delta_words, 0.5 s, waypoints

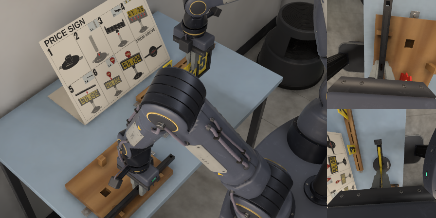R 86 867 936, 1 100 0, 76 -1 -65, 4. L -63 1047 627, 0 100 0, -76 0 65, 15. Base. Camera 1086, 0 75 66, 100 0 0

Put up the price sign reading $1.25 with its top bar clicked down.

R up 3 away 1 tipaway 0 open 22 L up 3 close 14 B500500500
